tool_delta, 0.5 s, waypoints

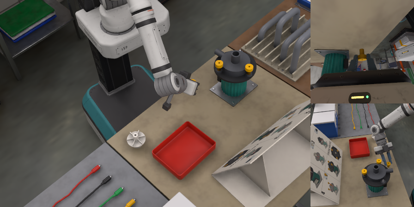R 16 1315 1125, 37 71 60, -85 -1 53, 26. Camera 1368, -7 78 62, 100 9 0

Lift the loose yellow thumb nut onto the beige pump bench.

R517499517500500500490
